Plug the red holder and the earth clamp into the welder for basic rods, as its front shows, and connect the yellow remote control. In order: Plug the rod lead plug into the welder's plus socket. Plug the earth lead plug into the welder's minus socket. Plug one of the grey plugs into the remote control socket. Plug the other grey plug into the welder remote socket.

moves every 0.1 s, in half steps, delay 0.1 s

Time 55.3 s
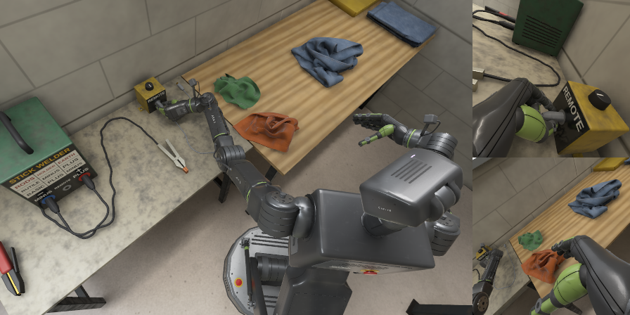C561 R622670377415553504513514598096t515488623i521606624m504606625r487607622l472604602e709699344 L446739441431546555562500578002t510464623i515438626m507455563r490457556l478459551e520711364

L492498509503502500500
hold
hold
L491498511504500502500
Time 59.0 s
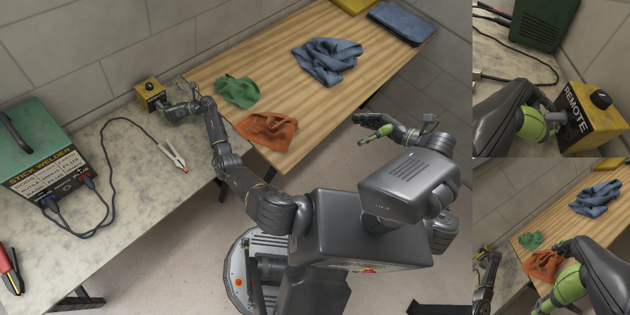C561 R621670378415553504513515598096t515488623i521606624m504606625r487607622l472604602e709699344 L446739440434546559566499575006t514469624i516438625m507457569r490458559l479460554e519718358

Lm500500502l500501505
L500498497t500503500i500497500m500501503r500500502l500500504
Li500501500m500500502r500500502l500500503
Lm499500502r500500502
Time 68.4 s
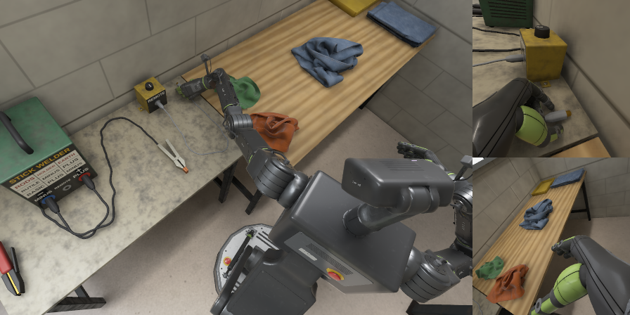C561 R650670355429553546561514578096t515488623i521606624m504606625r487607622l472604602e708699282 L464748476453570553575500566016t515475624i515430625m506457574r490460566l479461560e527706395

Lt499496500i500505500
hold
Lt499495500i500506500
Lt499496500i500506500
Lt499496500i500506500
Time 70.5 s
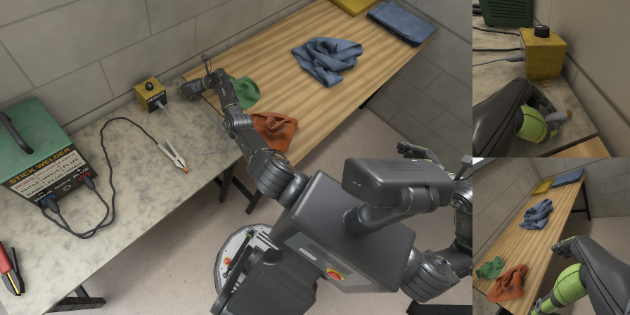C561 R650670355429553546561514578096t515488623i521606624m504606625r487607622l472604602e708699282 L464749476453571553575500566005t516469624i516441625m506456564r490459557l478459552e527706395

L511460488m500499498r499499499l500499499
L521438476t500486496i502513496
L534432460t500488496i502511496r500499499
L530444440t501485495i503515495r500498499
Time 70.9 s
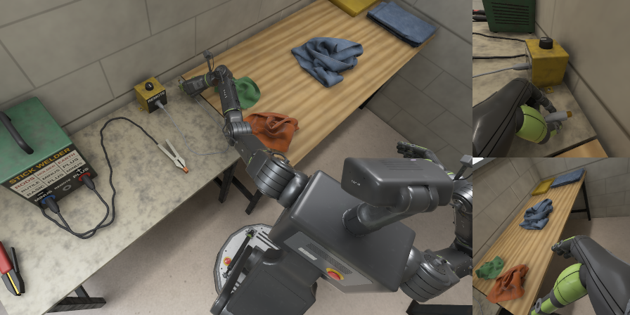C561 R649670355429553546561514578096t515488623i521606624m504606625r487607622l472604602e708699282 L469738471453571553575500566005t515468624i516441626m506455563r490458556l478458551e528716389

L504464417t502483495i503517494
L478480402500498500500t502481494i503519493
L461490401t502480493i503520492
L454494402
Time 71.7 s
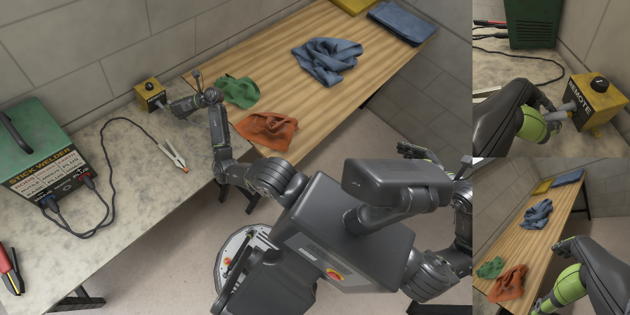C561 R649670355429553546561514578096t515488623i521606624m504606625r487607622l472604602e708699282 L454733429453571553575500567005t516468624i516441626m506455562r490457556l478458551e518736358

L454494405e483518432
L454494402e486516430
L455494404e489512433
L454494402500498500500e492510433
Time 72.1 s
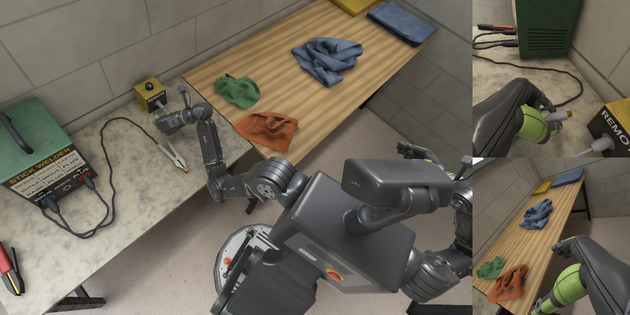C561 R649670355429553546561514578096t515488623i521606624m504606625r487607622l472604602e708699282 L444732408453571553575500567006t516469624i516441626m506455562r490457556l478458551e515739343

L455494404e493506434
L455494404e496504435
L454494402500498503500e496502435
L455496404e497500436
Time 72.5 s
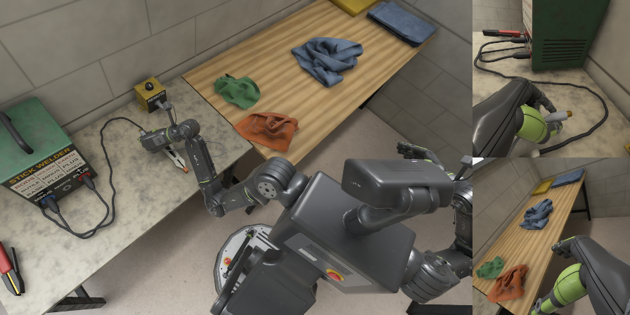C561 R649670355429553546561514578096t515488623i521606624m504606625r487607622l472604602e708699282 L435731390452571552574500567006t516469624i516441626m506455562r490457556l478458551e514740328

L457496405500498500500e497496439
L455494404e497492439
L454494402500498500500e497490439
L454494402e498488440
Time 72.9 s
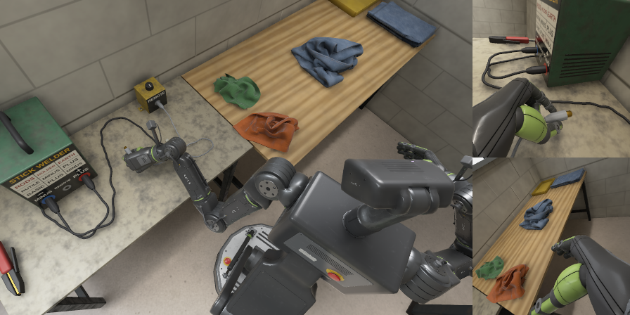C561 R649670355429553546561514578096t515488623i521606624m504606625r487607622l472604602e708699282 L424731366452571552573500568006t516469624i516441626m506455562r490457556l478458551e513739315

L455494404e498486443
L458494404500498500500e498482443
L458494404e498480446
L457494405e496478450
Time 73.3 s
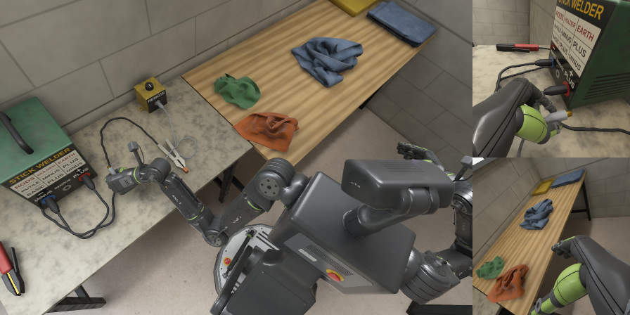C561 R649669355429553546561514578096t515488623i521606624m504606625r487607622l472604602e708699282 L415730348452571552573500568006t516469624i516441626m506455562r490457556l478458551e512735303

L457496405501498502500e496478450
L457494405
L455494404
L453498422
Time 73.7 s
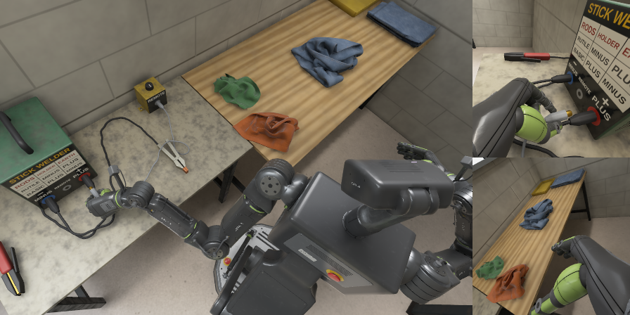C561 R649669355429553546561514578096t515488623i521606624m504606625r487607622l472604602e708699282 L404730327452570552573500568006t516469624i516441626m506455562r490457556l478458551e510729293

L448510455
L447518491t501489497i501510497
L455522521t501487496i501512496
L464522534t501485495i502514495
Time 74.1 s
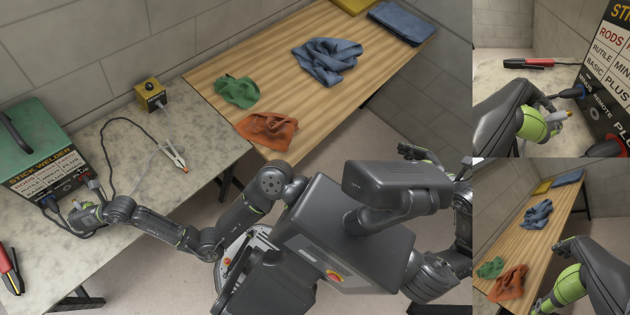C561 R649669355429553546561514578096t515488623i521606624m504606625r487607622l472604602e708699282 L392734324452571552573499568006t516469624i516441626m506455562r490457556l478458551e504726294

L471518534t502483495i503516494
L481510524t501489497i502510497
Lt500491498i501509497
L500498503
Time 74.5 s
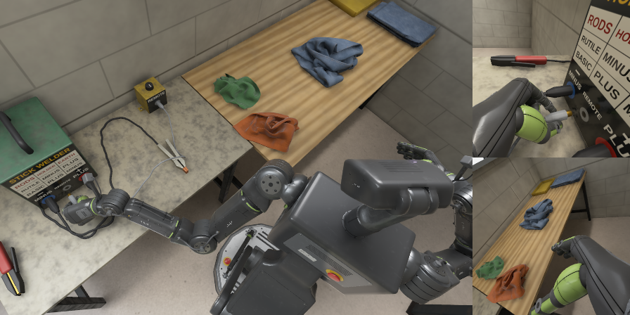C561 R649669355429553546561514578096t515488623i521606624m504606625r487607622l472604602e708699282 L388736328452571552573500569006t517469624i516441626m506455562r490457556l478458551e500725299

L503498500
hold
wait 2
L504498502
hold
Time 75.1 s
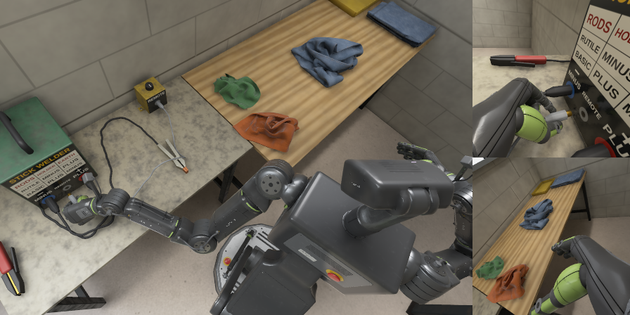C561 R649669355429553546561514578096t515488623i521606624m504606625r487607622l472604602e708699282 L388737328451571552573500569006t516469624i516441626m506455562r490457556l478458551e501726299

hold
hold
L501496510497502497500
L497498518495504494500
L492496521495504497500
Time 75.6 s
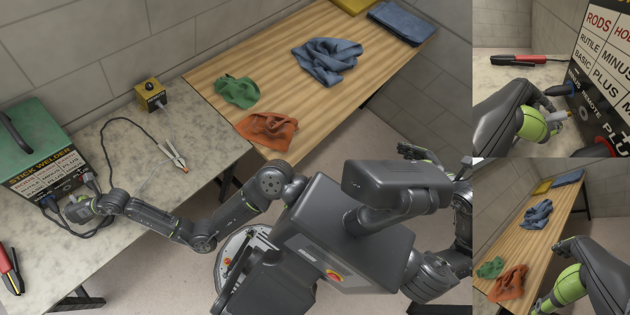C561 R649669355429553546561514578096t515488623i521606624m504606625r487607622l472604602e708699282 L388737330453572551573500568006t516469624i516441626m506455562r490457556l478458551e499725299

L487496519
L486496518
L488498516
L489496512
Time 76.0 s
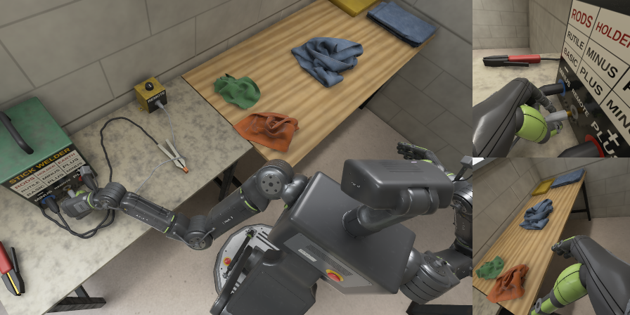C561 R649669355429553546561514578096t515488623i521606624m504606625r487607622l472604602e708699282 L385737334454573550574500567006t516469624i516441626m506455562r490457556l478458551e496723302

L494496508
hold
Lt502488496i502511496
Lt502486496i502513496
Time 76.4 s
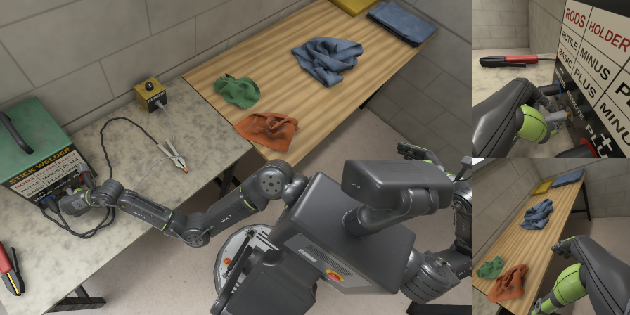C561 R649669355429553546561514578096t515488623i521606624m504606625r487607622l472604602e708699282 L384737334454573550574500567006t515469624i516440626m506455562r490457556l478458551e495723303

Lt502484495i502515495
Lt502483494i503517494
Lt503481494i504519493
Lt503480493i504520492
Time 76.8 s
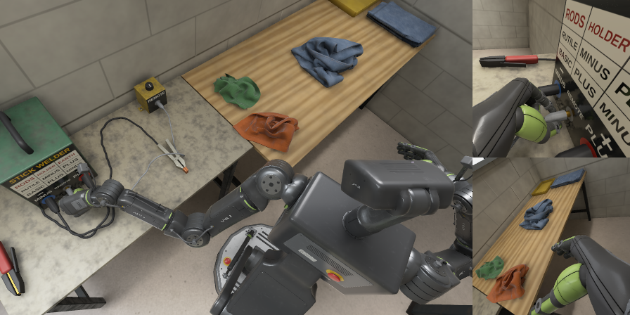C561 R649669355429553546561514578096t515488623i521606624m504606625r487607622l472604602e708699282 L384737335454573550574500567005t516468624i516440626m506455562r490457556l478458551e495723303

hold
L501498504504500505500t502484495i501518493
L504498505512502511500t502485495i500517494
L504498505519502518500t502487496i500515495
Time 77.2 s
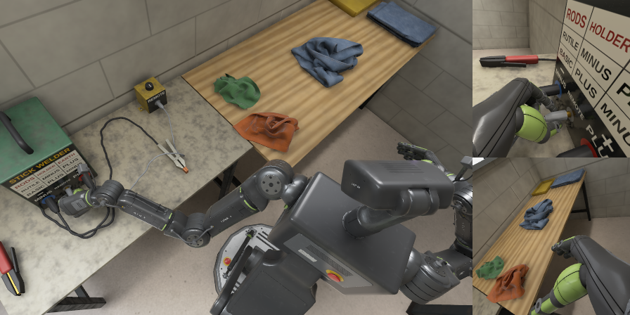C561 R649669355429553546561514578096t515488623i521606624m504606625r487607622l472604602e708699282 L384737334453572551574500567005t516467624i517440626m506455562r490457556l478458551e497724303

L504500502521500521500i501514495
L503500500521500521500t502488496
L503500500521500521500i502514495
L504500502521500521500t502488497i502513496
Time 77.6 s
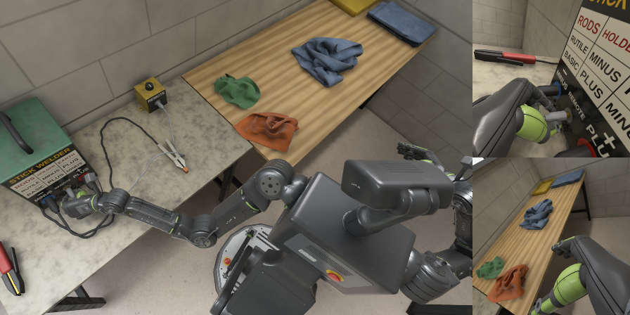C561 R649669355429553546561514578096t515488623i521606624m504606625r487607622l472604602e708699282 L384737334444556561574501567005t516468624i515440626m506455562r490457556l478458551e503730304

L504500502521500521500t500488497i502514496
L501500502517500517500
L501498502505500506500
L503496503499500498500
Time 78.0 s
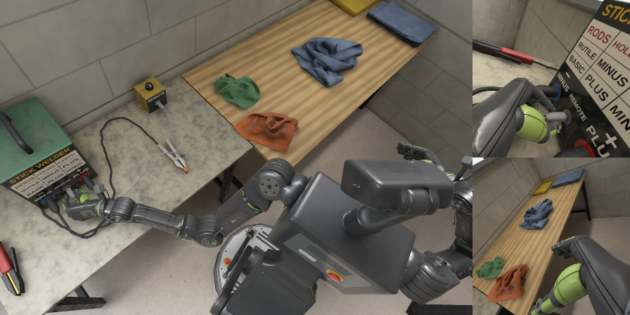C561 R649669355429553546561514578096t515488623i521606624m504606625r487607622l472604602e708699282 L384737334438540568574501567005t515468624i515440626m506455562r490457555l478458551e506732305

L501494504497500497500i503515495
hold
hold
hold
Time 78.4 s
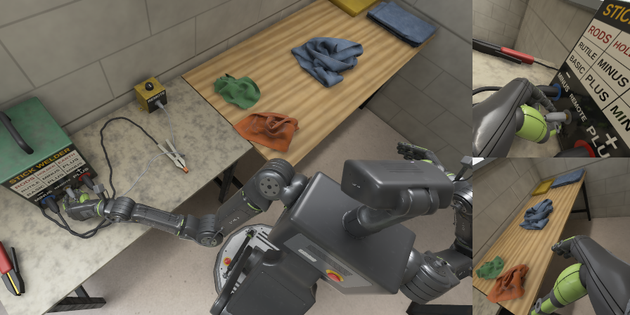C561 R649669355429553546561514578096t515488623i521606624m504606625r487607622l472604602e708699282 L384737334439542567574500567005t515468624i516440626m506455562r490457555l478458551e506732305

L501496507
L499496511501496502500t503478492i504524490m500500502r500501501l501500501
L499496514t504466485i506535482
L499496517500496500500t506462481i508539478m500500501l500500501
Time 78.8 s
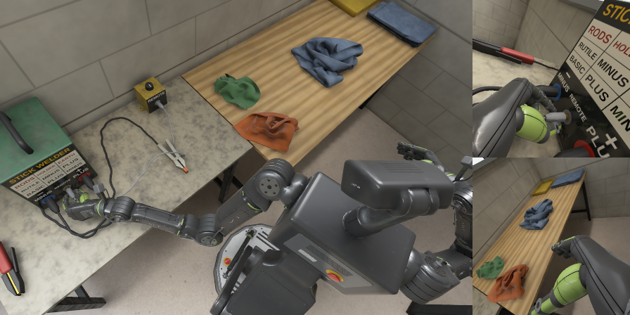C561 R649669355429553546561514578096t515488623i521606624m504606625r487607622l472604602e708699282 L384737335437542566572500569004t514467624i515441626m507455564r490457556l479458551e506733307

L496496517500496500500
L496498517500496500500t506463481m500500499r500499500
L496496520i508540477
L496496522500498503500t506463481l500500499
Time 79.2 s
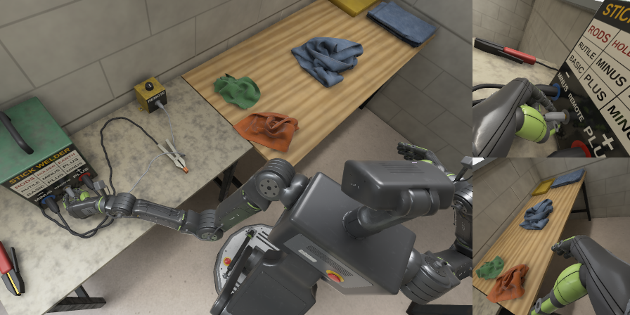C561 R650669354429553546561514578096t515488623i521606624m504606625r487607622l472604602e708699282 L384737336435542563570500571003t513466624i516440626m507455563r490457556l478458551e506734311

L494498524501498502500
L491498526500498500500
L490498528
L490498528501500502500
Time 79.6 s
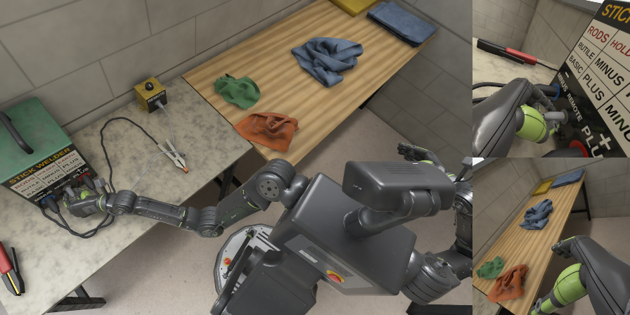C561 R650669354429553546561514578096t515488623i521606624m504606625r487607622l472604602e708699282 L383736337433542561568501573002t512464623i515439626m507455563r490456556l478458551e506735315

L493500522
hold
hold
hold
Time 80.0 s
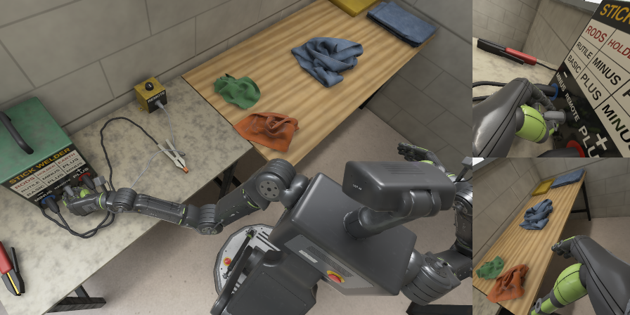C561 R650669354429553546561514578096t515488623i521606624m504606625r487607622l472604602e708699282 L383736337432542561567501574002t512463623i515438626m507455563r490456556l478458551e506735316

L494500524
L493500525
L490500525501502502500
hold
L490500525
L488500526
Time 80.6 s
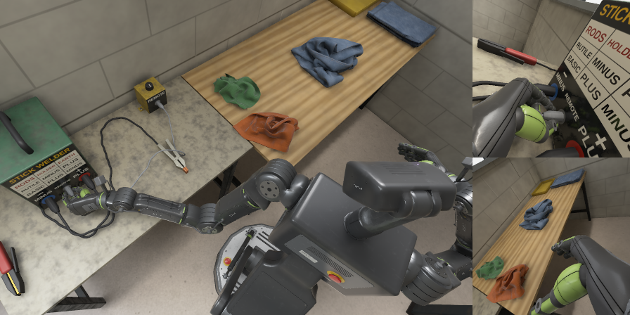C561 R650670354428553546561514578096t515488623i521606624m504606625r487607622l472604602e708699282 L383736337432541560567501574002t511463623i515438626m507455563r490456556l478458551e506735316

hold
hold
L493500519t508469486i508540480
L496500514501506502500t507472487i507538481
L499500508500508500500t507473488i507536483
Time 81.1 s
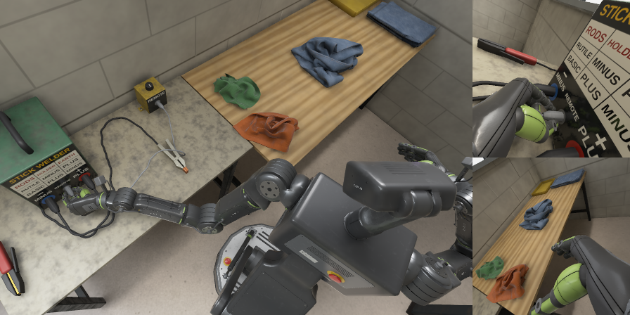C561 R649669354429553546561514578096t515488623i521606624m504606625r487607622l472604602e708699282 L383736337433541562568501573002t512464623i515438627m507455563r490456556l478458551e506735315

L503500503t507474489i507535484
L506500498500506500500t506475490i506534485
L509498495500506500500i506533486r500500499
L510498496t505475490
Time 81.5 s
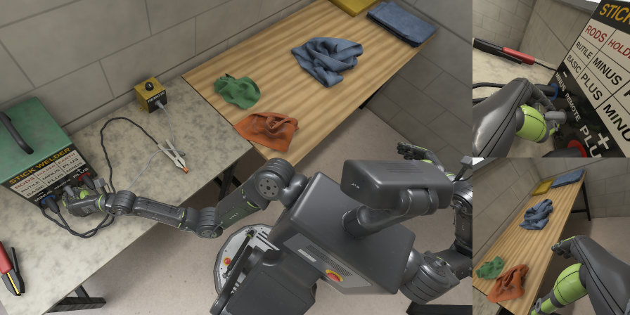C561 R649669355429553546561514578096t515488623i521606624m504606625r487607622l472604602e708699282 L383737337435541564571501571003t513465624i516439627m507455563r490456556l478458551e506734311

hold
L509498498
hold
hold
L503496500500500500500
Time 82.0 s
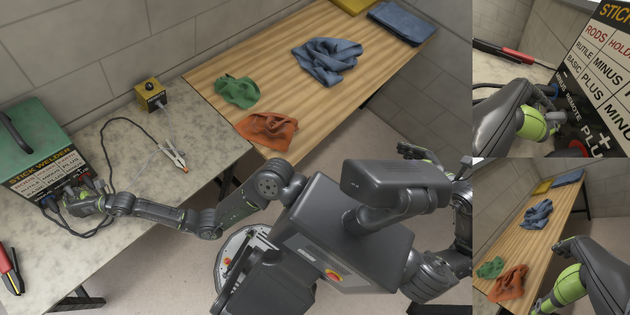C561 R649669355429553546561514578096t515488623i521606624m504606625r487607622l472604602e708699282 L383737336435541564571501571003t514466624i516439627m507455563r490456556l478458550e506734310

hold
hold
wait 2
L503496500
hold
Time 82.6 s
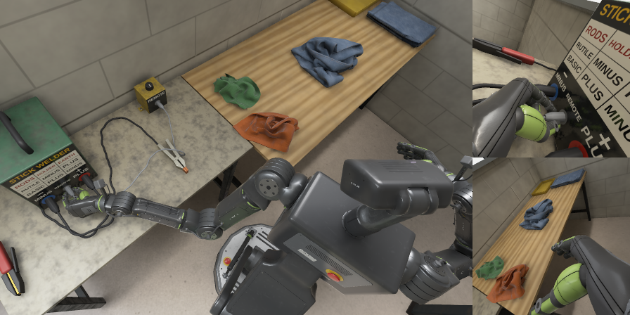C561 R649669355429553546561514578096t515488623i521606624m504606625r487607622l472604602e708699282 L383737336435541564571501571004t513466624i516440627m507455563r490456555l478458550e506734311

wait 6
Lt504474490i505530487
L507498499t503487496i503516494m500500502r500502502l501501502
L509498498t502511500i500490499m500501507r500502504l501502505
L509498498t501526500i499474499m500500507r500502509l501503506
Lt500529499i498472498m500501505r500501506l501501507
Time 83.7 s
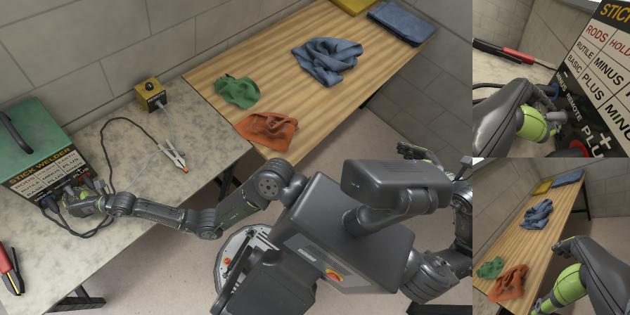C561 R649669355429553546561514578096t515488623i521606624m504606625r487607622l472604602e708699282 L384737336435541564571501571017t515475625i516431626m507456569r490459559l478460555e506734310

Lt500520500m500500505r500501505
Lt500507499i500494499m500501505r499500504
Lt500502500r499500505l500500501
Lr500500505
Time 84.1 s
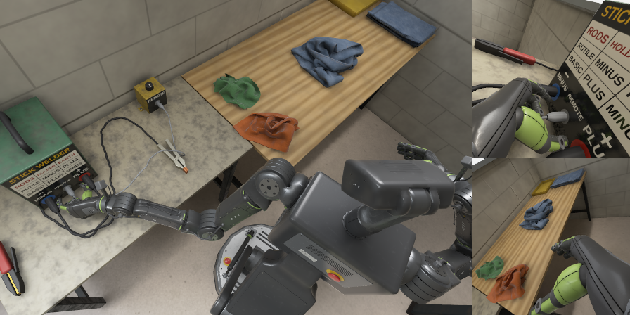C561 R649669355429553546561514578096t515488623i521606624m504606625r487607622l472604602e708699282 L384737336435541564571501571044t515493624i515412625m507457574r490460565l479461559e507734310

Lr500500504
Lt499502500
hold
L503494500r500500501
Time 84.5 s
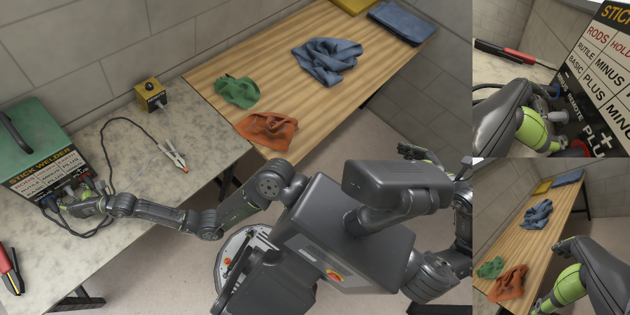C561 R649669355429553546561514578096t515488623i521606624m504606625r487607622l472604602e708699282 L384737336435542564571501571043t516493625i515412625m507457575r490460568l479461559e507734310

L512480492
L523462480t499502500r500501500
L532452467t499500500r500500499
L540444457t500499500r500500498
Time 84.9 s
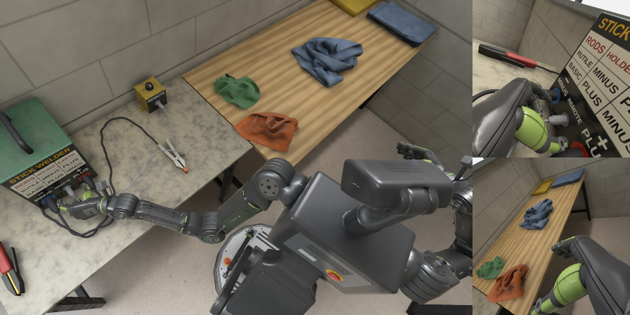C561 R649669355429553546561514578096t515488623i521606624m504606625r487607622l472604602e708699282 L389729330435542564571501571045t514495624i515412625m507457575r490460568l479461559e509734306

L547444451
L553446448r500500498
L552450450
L546454455
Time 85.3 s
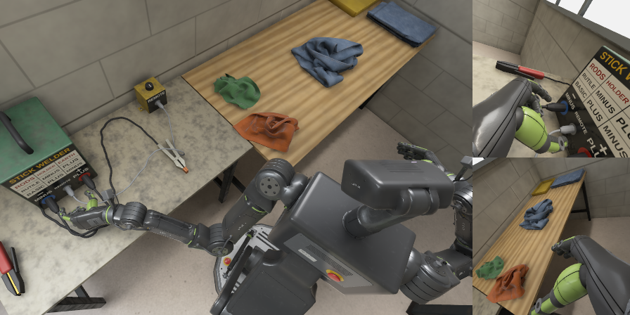C561 R649669355429553546561514578096t515488623i521606624m504606625r487607622l472604602e708699282 L400718319435542564571501571044t515494624i515412625m507457575r490460566l479461559e516733295

L535464464
L523478480
L511488491e505500496
Le500502503
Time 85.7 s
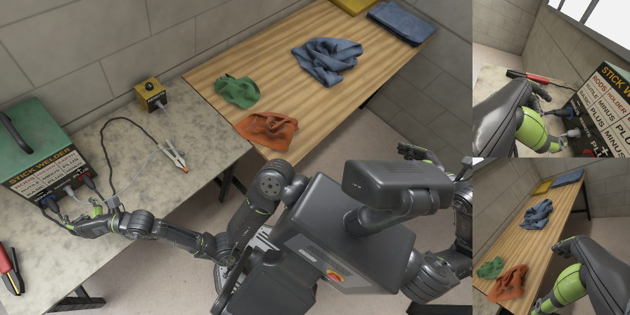C561 R649669355429553546561514578096t515488623i521606624m504606625r487607622l472604602e708699282 L404714315435542564571501571044t515494624i515412625m507457575r490460566l479461559e519732290

hold
hold
hold
hold
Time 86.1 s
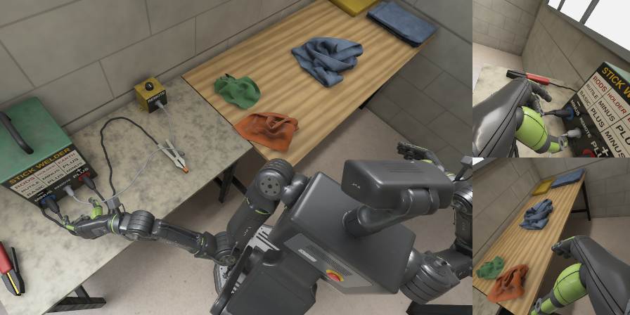C561 R649669355429553546561514578096t515488623i521606624m504606625r487607622l472604602e708699282 L404714315435542564571501571044t515494624i515412625m507457575r490460566l479461559e519732290

hold
hold
hold
hold
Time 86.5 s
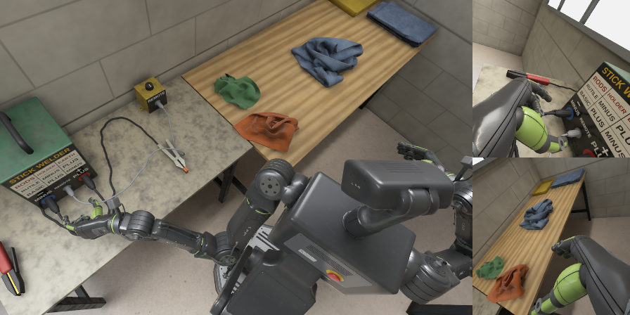C561 R649669355429553546561514578096t515488623i521606624m504606625r487607622l472604602e708699282 L404714315435542564571501571044t515494624i515412625m507457575r490460566l479461559e519732290

done
